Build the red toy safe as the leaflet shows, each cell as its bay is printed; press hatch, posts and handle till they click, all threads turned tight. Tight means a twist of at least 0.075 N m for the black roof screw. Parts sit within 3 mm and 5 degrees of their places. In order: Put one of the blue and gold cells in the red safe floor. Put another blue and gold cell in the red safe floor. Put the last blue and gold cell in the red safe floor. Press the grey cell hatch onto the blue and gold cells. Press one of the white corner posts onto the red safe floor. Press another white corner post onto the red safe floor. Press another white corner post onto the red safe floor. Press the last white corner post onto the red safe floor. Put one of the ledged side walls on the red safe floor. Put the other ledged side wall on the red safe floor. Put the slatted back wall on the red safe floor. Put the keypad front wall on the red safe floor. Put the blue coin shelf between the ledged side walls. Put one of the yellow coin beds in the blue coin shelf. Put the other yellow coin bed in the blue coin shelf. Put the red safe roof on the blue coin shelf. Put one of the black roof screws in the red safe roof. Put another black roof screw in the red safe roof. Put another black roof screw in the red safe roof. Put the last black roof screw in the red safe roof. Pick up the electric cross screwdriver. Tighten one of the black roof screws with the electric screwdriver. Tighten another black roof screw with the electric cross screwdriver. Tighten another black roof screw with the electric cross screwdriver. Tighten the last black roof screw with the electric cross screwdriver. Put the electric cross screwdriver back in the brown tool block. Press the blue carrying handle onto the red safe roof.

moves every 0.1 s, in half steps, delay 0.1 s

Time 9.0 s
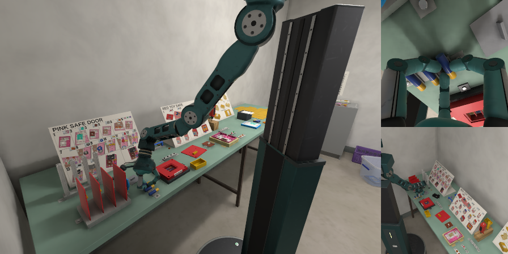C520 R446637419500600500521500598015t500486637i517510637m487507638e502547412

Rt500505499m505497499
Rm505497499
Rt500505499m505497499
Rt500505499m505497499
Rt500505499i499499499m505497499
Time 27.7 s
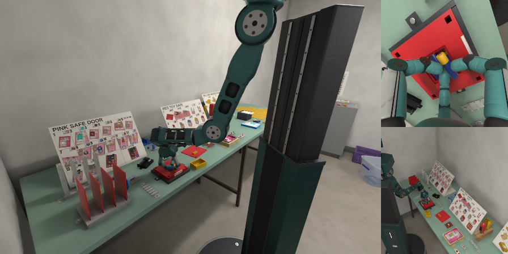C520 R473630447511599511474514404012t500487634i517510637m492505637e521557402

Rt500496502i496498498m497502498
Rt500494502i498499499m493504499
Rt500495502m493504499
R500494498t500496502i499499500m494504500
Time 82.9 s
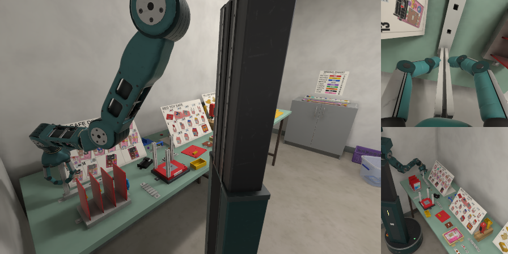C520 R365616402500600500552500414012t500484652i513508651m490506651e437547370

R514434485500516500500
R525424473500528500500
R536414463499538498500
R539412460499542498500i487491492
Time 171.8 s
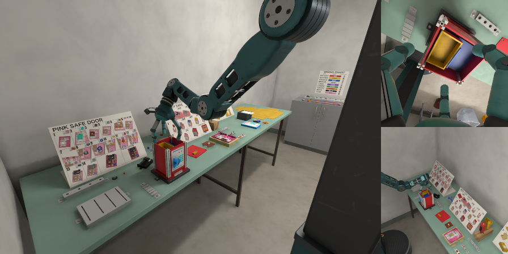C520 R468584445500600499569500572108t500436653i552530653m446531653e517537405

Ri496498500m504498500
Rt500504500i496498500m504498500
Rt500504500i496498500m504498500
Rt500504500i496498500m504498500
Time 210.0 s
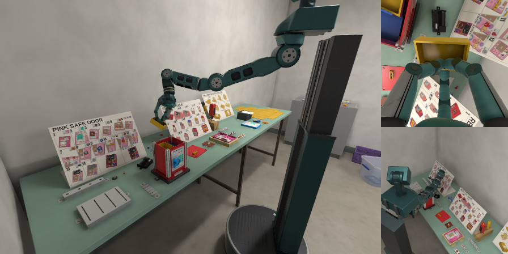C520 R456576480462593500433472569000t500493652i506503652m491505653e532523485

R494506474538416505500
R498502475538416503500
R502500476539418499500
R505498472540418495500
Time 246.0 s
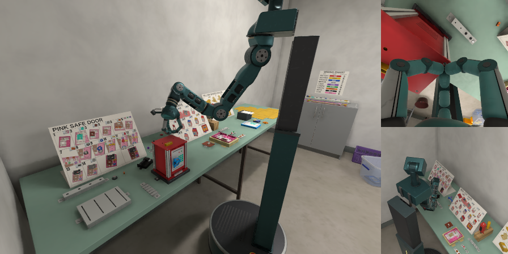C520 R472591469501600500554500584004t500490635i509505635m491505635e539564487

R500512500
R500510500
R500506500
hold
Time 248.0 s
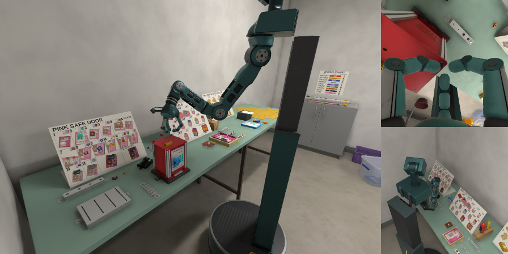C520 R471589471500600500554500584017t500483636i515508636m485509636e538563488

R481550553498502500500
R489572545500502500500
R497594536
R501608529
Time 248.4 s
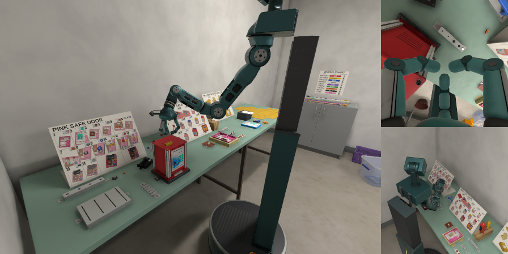C520 R467598482501600499556501583017t500483636i515508636m485509636e538563493

R506614524
R507608520502498500500
R509586513
R507560506501498502500
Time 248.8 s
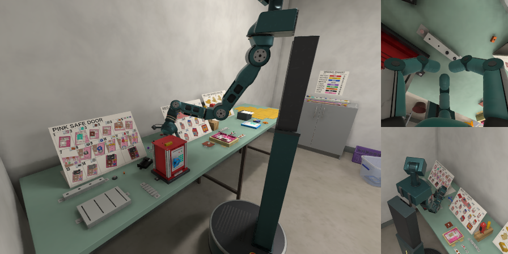C520 R468621487501600499555500583018t500483636i515508636m485509636e542566495

R506532501
hold
R500500500
hold
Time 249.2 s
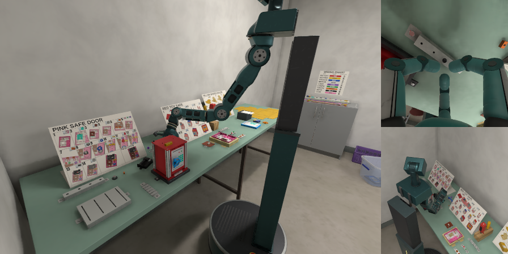C520 R469630488500600500555500584018t500483636i515508636m485509636e544566495

R498502500t500502500i498499500m502499500
R498514500i498499499m502499499
R496526499502500500500t500504498i495497497m505497497
R498528500t500501500i499500500m501500500
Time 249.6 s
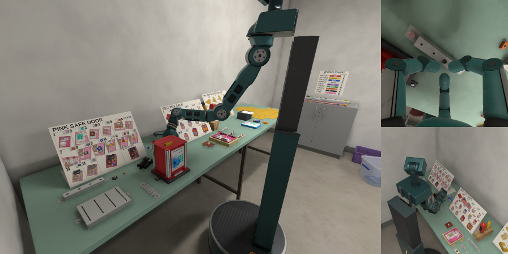C520 R469631488500600500555500584015t500484636i514508636m486508636e543566495

R500524500t500503499i496498498m504498498
R500516502t500499502i501501502m499501502
R500510502t500499501
R500504500
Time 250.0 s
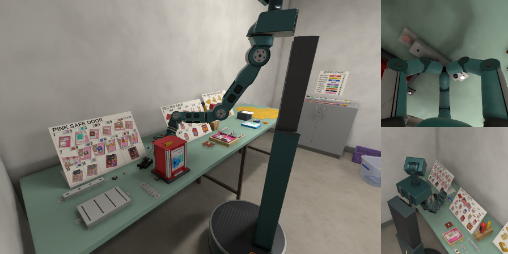C520 R468636488500600501555499584009t500487635i511506635m489506635e542566495

hold
Rt500501501i498499500m501499501
Ri499499499m501499500
Rt500503498i495497496m505497497
Rt500506496i491495494m509495494
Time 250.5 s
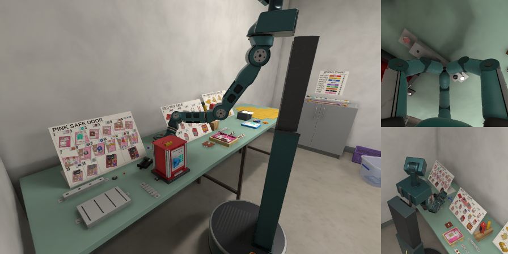C520 R468636488500600501555500584008t500488636i511506635m489506635e542566495

hold
Rt500501500i496498498m504498498
Rt500501500i495497498m505497497
Rt500502499i495497497
Rt500501500
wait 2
R500498500
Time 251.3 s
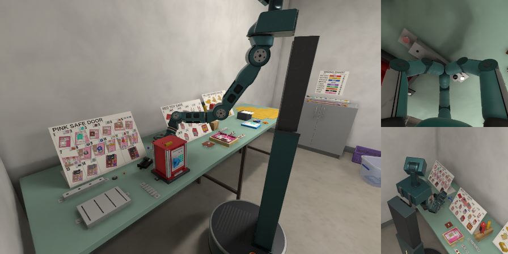C520 R468636488500600501555500584004t500490634i509505634m491505635e542566495

R500492500
R500486500t500502499
R500478500t500503498m505497496
R499458498i494497496m506497496
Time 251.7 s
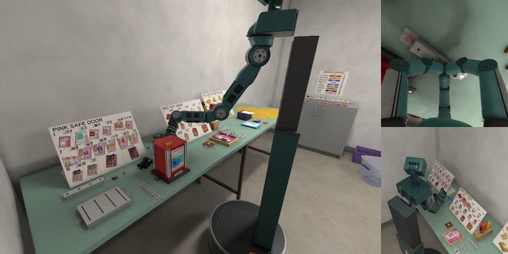C520 R468634488500600501555499584004t500489635i509505634m491505635e543566495

R495436495498496500500t500504497m506496495
R488408489498490500500i493496495m507496495
R480388481499484498500t500505496i492496494m508496494
R477376470499480496500
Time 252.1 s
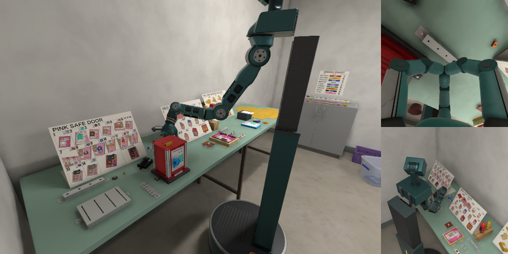C520 R467618487500600500551500586004t500489635i509505635m491505635e542566495

R479376460499478498500
R486390447500476498500t500505497
R495410437500478498500
R504430417500478498500
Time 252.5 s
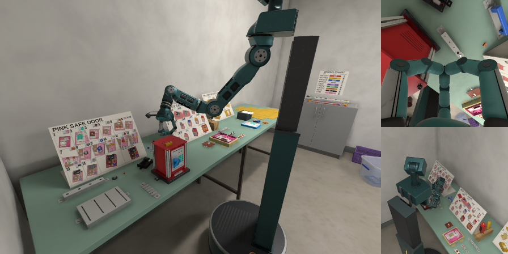C520 R463594477501600500536500593004t500489635i509505635m491505635e532559492

R513450396500476500500
R519470379500476500500
R523484372500478500500
R525494372500478500500
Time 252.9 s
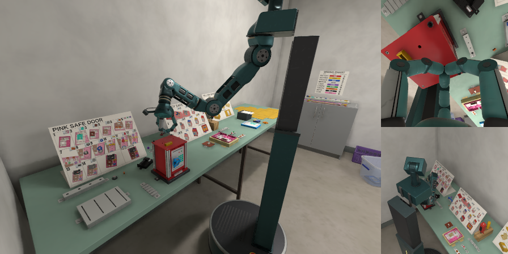C520 R466585455501600501520499598004t500490635i509505635m491505635e528556483

R523504380500480500500
R519516406498484500500
R511524437498490501500
R505524470
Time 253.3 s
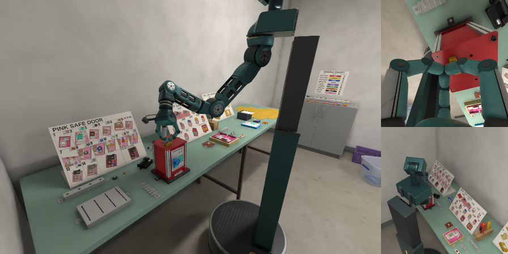C520 R471586432501600501507499600004t500490635i509505635m491505635e529554471

R502520490
R500512500
hold
R500500502500498500500
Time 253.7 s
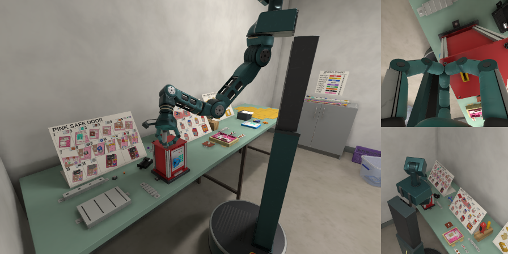C520 R471590429500600501506499600004t500490635i509505635m491505635e530555469

hold
R500500500500500500500
R500502500
R500506502
R500512502
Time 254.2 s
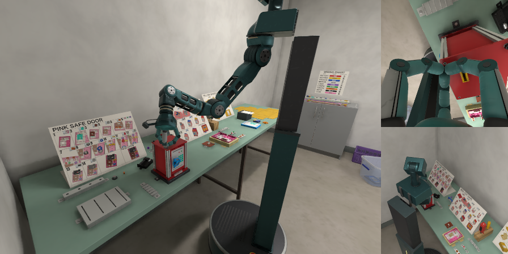C520 R471590430500600501505499600004t500490635i509505635m491505635e530555469

R501516502
R502514500
R500508500
hold
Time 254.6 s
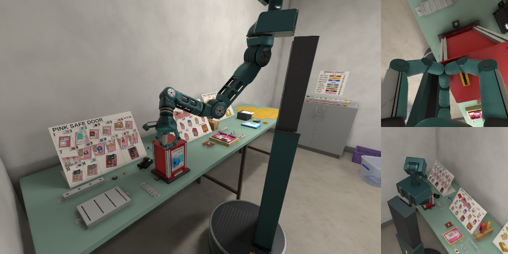C520 R471593430500600501505499600004t500490635i509505635m491505635e531555470

hold
R500500500t500503498i496498497m503498498
Rt500499500i499500500m501500500
R500498500i501500500m499500500
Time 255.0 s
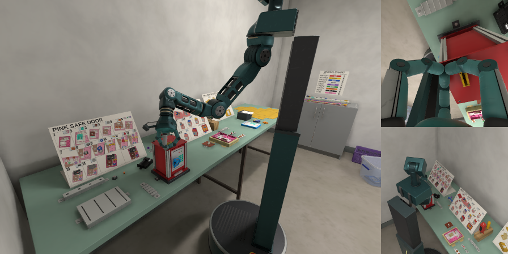C520 R471593430500600501505499600004t500490635i509505635m491505635e531555470

R500494498t500498500i502501500m498501500
R500486498t500497500i503502500m497502500
R500480500t500496500i504502500m496502500
R500486502t500496501i504502501m496502501
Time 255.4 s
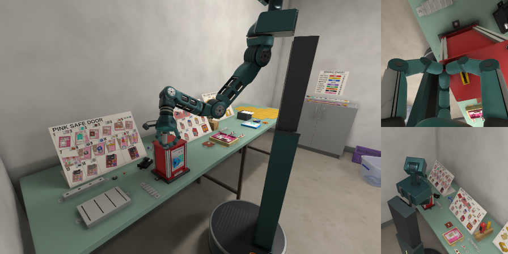C520 R471591430500600501505499600009t500487635i511506635m489506635e530555469

R500494502t500497501i503502501
Rt500498501m498501501
hold
R501498502500502500500i501501501
R507488514
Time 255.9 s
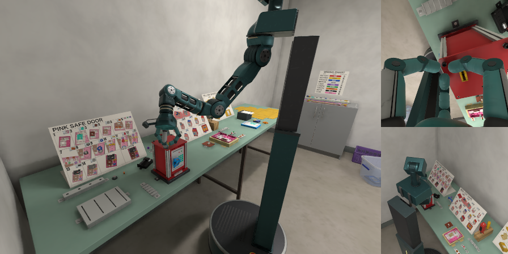C520 R471590430500600501505499600016t500483636i514508636m486508636e530555469

R514478534498502501500
R526478570495504505500
R536486604494506507500
R542498622492506508500
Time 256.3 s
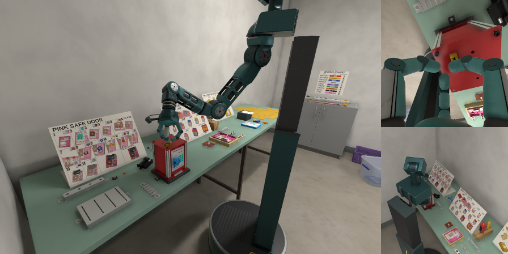C520 R474586437498600499507501600017t500483636i515509636m486508636e533558474

R545510628492504508500
R543524628492504508500
R537534624492502508500
R525552609494498507500
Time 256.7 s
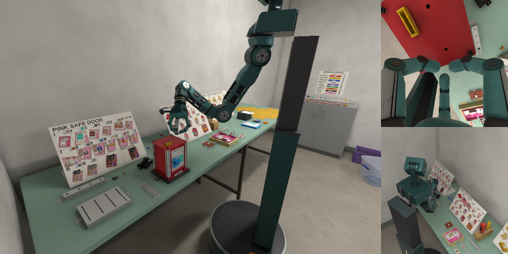C520 R482588463491599492511509599017t500483636i515509636m486508636e545567488

R511568591500494502500
R491590572507486498500
R473608561512482493500
R460614546513480489500
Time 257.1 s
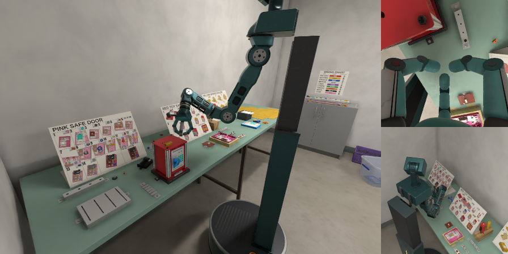C520 R485602483489599490506511599017t500483636i515509636m486508636e552570495

R455610534514480487500
R457592524511482490500
R465570516510486492500
R480538507
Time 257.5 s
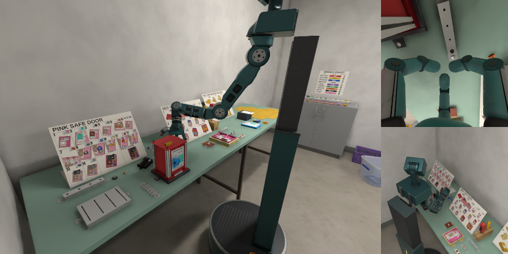C520 R476624491499600497492502600017t500483636i515509636m486508636e540564498

hold
hold
hold
R498514501500498500500t500502501i498499500m501499501
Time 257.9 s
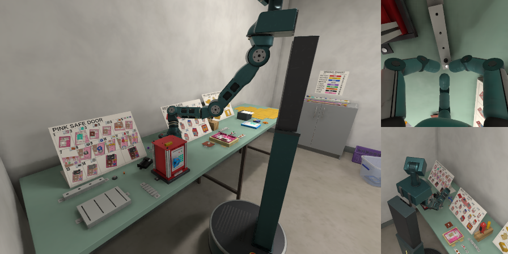C520 R474629492500600500489500599017t500483636i515509636m486508636e536561498

R495530503t500501500i498499499m501499500
R495532503500498502500t500504498i494497497m505497497
R498524501t500501499i499499499m501499499
R500514500t500504498i496498497m504497497
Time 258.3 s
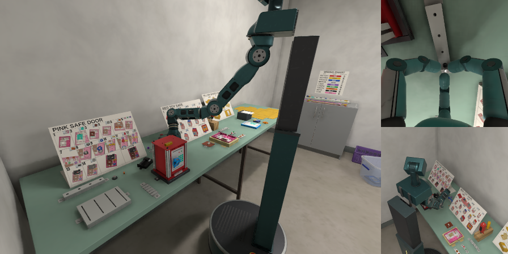C520 R473634493500600500488500599013t500485636i513507636m487507636e534560499

R500508498500500500500t500499501i501501502m499501502
hold
R500502500t500498502
Rt500501501i499500501m501499501
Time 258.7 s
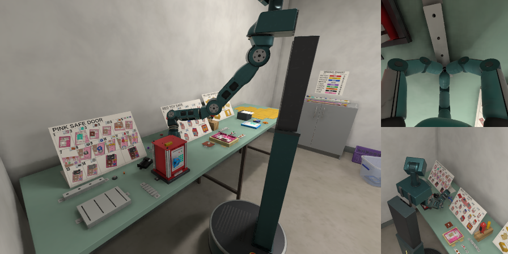C520 R473636493500600500488500599009t500487635i511506635m489506635e533559499

Rt500500501i499500500m501499500
Rt500503498i495497497m505497497
Rt500506496i491495494m509495494
Rt500507496i491495494m509495494
Rt500503499i494497497m506497497
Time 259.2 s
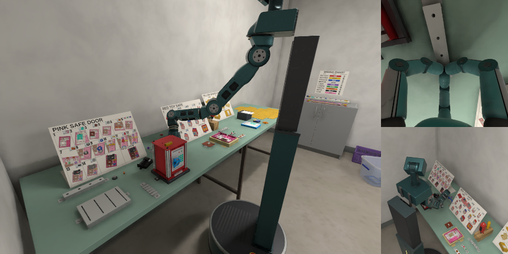C520 R473636493500600500488500599004t500489634i509505634m491505634e533560499

Rm506497496
Rt500504498i494496496
Rm506496495
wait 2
R502498499
R502492499
